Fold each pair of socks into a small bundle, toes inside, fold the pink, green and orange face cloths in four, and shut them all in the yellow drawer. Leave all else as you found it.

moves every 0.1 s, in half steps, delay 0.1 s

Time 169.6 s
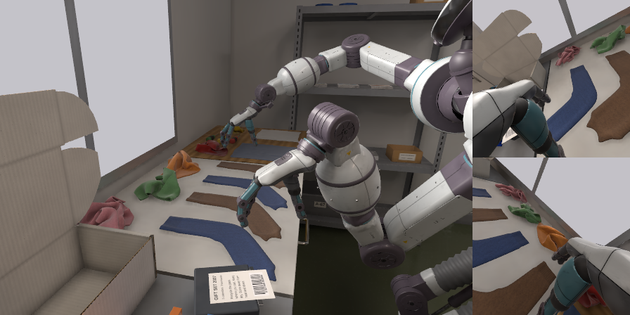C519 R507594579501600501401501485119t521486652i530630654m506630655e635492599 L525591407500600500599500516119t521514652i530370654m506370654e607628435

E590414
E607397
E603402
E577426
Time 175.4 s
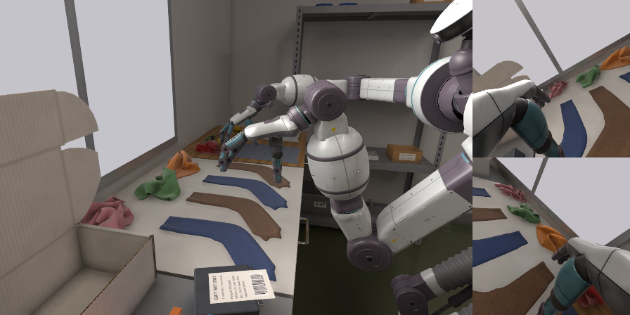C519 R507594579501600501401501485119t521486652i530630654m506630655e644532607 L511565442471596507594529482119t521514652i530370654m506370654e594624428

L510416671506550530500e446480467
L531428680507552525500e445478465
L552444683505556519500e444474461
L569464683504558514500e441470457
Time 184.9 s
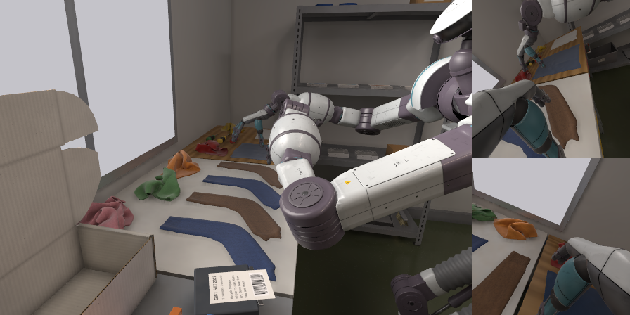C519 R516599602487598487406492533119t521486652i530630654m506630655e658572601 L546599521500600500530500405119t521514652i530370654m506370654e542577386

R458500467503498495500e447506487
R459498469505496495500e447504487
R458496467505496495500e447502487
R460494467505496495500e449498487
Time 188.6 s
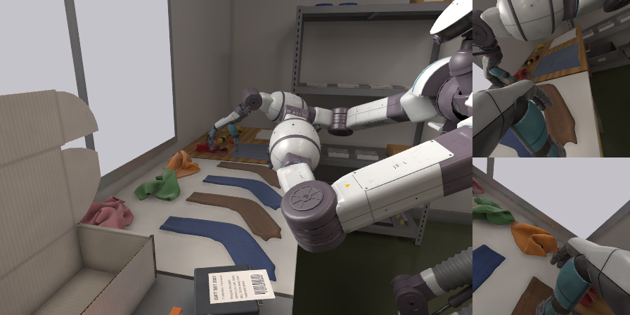C519 R490600578500600500403500524089t522503653i530611654m506613654e626571591 L546605523500600500530500405089t522496653i530387655m506387654e543580388

R504518499t500504500i500495500m500495500 L501510504t499494500i500504500m500505500
R506518500t500504500i500495500m500495500 L501510504t499494500i500504500m500505500
R506518500t500504500i500495500m500495500 L501510504t500495500i500504500m500505500
R506516500t500504500i500495500m500495500 L501510504t500495500i500504500m500505500
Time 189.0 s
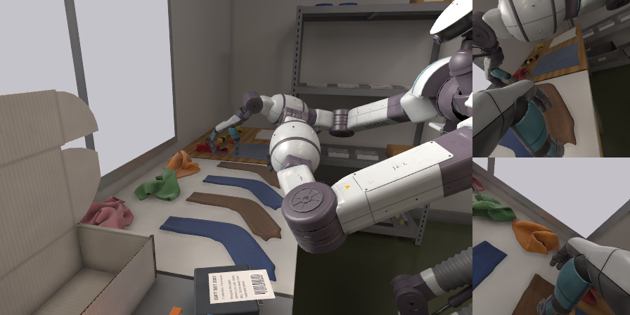C519 R491603578500600500403500524079t522507653i530606654m506608654e627572591 L546607524500600500530500405078t521490653i530392655m506392654e544581388

R504518499t500505500i500495500m500495500 L501510504t500496500i500504500m500505500
R504518501i500495500m500495500 L501510504t500496500i500504500m500505500
R504518501t500505500i500495500m500495500 L502512506t500496500i500506500m500505500
R506518500t500507500i500495500m500495500 L499510504t500496500m500505500
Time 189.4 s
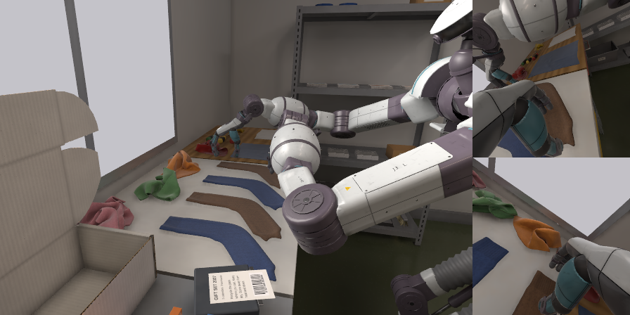C519 R492607578500600500403500524068t522512653i530599654m506602654e628573591 L547609525500600500530500405067t521485653i529397655m506399654e545582389

R506518498t500505500i500495500m500495500 L499510504t500496500i500505500m500505500
R506518498t500506500i500495500m500495500 L499510504t500496500i500505500m500505500
R504516501i500495500m500495500 L501510504t500496500i500505500m500505500
R504514501t500504500m500495500 L501508504t500496500i500505500m500505500
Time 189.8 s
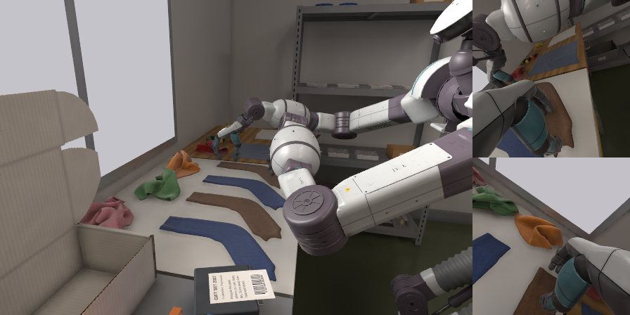C519 R493610578500600500403500524054t522519653i529593654m506595654e630575591 L547611526500600500530500405056t521481653i529404655m506405654e545583389

R502510501t500504500m500496500 L501506502t500496500i500505500
R502506499t500504500 Lt500496500
Ri500498500 Lt500498500i500503500m500501500
Rt500508499i500494499m500497499 Lt501492499i500506499m500503499
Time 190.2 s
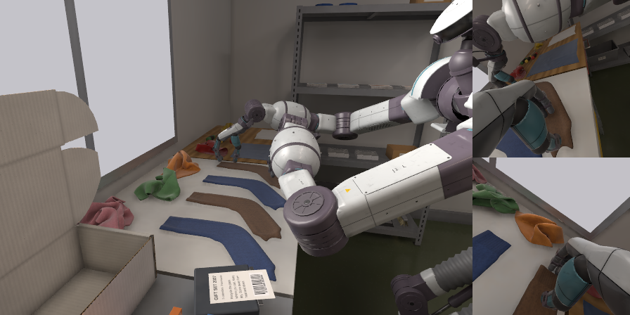C519 R494612578500600500403500524047t522523653i529591654m506591654e631575591 L547612526500600500530500405047t521476653i529409655m506408654e545584390

Rt500501500i501500500m499500500 Lt500499500i501500500m499500500
Ri500502500
R500502500 L500502500
R500506500t500499500 L500506500i500499500
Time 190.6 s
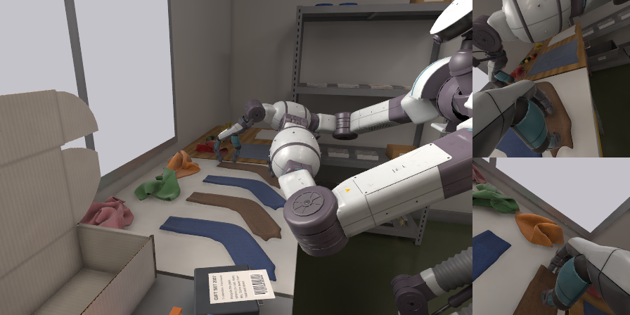C519 R494612578500600500403500524045t522525653i530591654m505591654e631575591 L547612526500600500530500405045t521475653i530409655m505409654e545584389

R500510500 L500510500
R500512500m501500500 L500512500
R500508500 L500510500
R500504500
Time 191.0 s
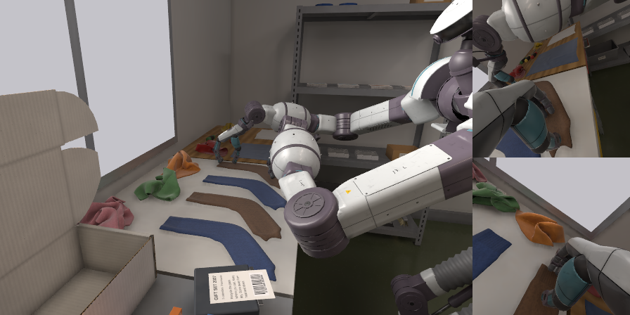C519 R494614578500600500403500524046t521525653i529591654m506591654e631576591 L547614526500600500530500405046t521475653i530409655m505409654e546585389

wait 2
R500504500 L500504500
R500508500 L500508500
R500508500
hold
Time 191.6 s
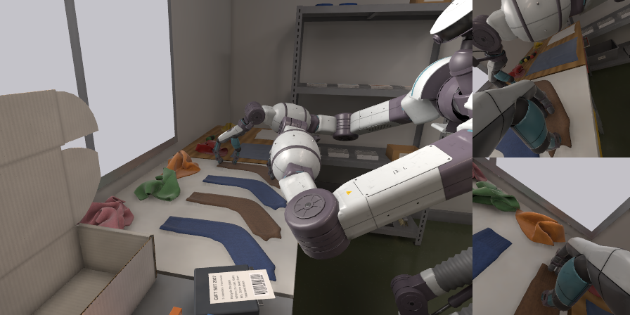C519 R494615578500600500403500524046t521525653i529591654m506591654e631577591 L547615526500600500530500405046t521475653i530409655m505409654e546585389

Lm501500500
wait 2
R500502500 L500504500
R500506500 L500506500
L500506500i499500500m499500500
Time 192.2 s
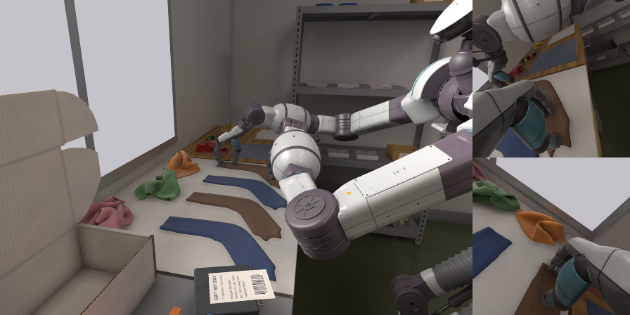C519 R494615578500600500403500524046t521525653i529591654m506591654e631577591 L547615526500600501530500405046t521475653i530409655m506409654e546586389

hold
hold
R498504501
R498506501 Li500499500
L500506500498498501500
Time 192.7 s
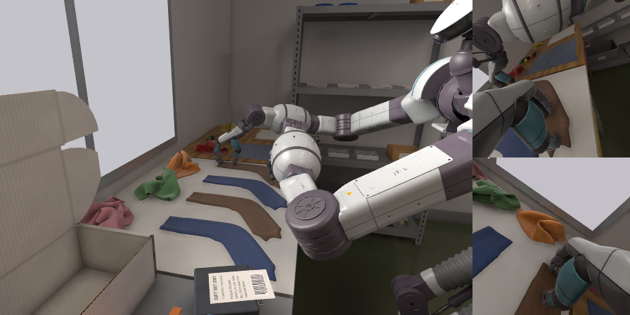C519 R494616578500600500403500524046t521525653i529591654m506591654e631577591 L547615526500600501530501405046t521475653i529409654m505409654e546586389

hold
Lm501499501
Rm499500500 Li501499501
Ri501501501
hold
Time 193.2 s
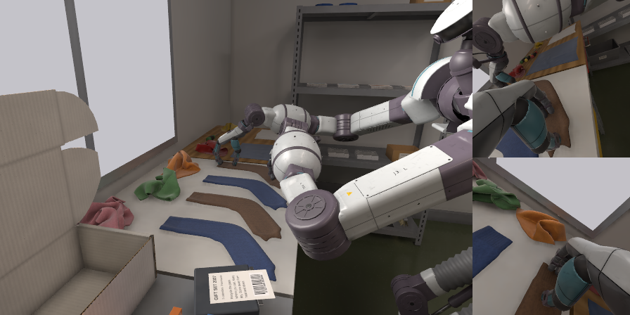C519 R494616578500600500403500524046t521525653i530591655m505591654e631577591 L547615526499600501531501405046t521475653i530409655m506409655e546586389

R500504500
R500508500 Li500499500
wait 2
Rm501501501 L498506501
Ri500498499 Li500501500m499500500
R500508500501500502500t500501500m501500500 L500506500500500500500
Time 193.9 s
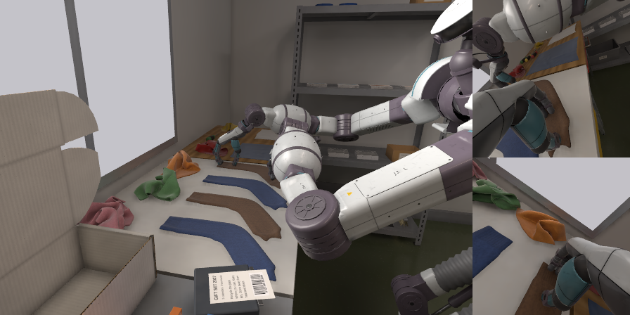C519 R494616578500600500403500524045t521525653i530590654m506591655e631577591 L547615526499600501531501405046t521475653i530409655m506409655e546586389

R500508500501500504500t500507499i500494499m500498499e510498506 L500506500502500499500t501493499i500505499m500503499
R500508500501500504500t501516497i499490498m500495498 L500506500502500499500t501485497i500510498m500506498e500500492
Rt502524495i499485497m500492498 L498506501502500499500t502476495i500515497m501508498
Rt502523494i500486497m500491498 L498504501t502477494i500515496m500508498
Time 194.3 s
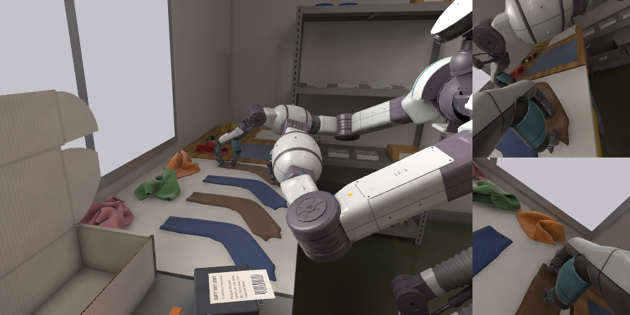C519 R494617578498600501403498524018t523543650i529577652m506585653e632577591 L547616526499600503531503405018t523457650i530421652m506416653e546586388

Rt501514496m500493499 Lt501486497i500510498m500507499
Rt500503500i500497500m500496500 Lt500499500i500504500m500504500
Rt499497502i500500501m500498501 Lt499504503i500500502m500503501
Rt499494503i500502502 Lt499507503i500498501
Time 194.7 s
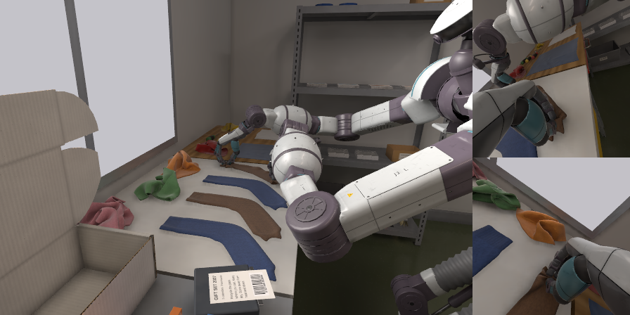C519 R494617578498600501403498524007t523548649i530573652m506579652e632577591 L547616526499600503531503405007t523452649i530427652m506421653e547586388

Rt499496502i500501501m500499501 Li500499501m500502501
Rt499496502i500501501 Lt499504502i500499501
Rt500501500i500498500m500498500 Lt500501501m500502500
Rt500501500
Rt501508498i500493498m500495499 Lt500493498i500504499m500504499
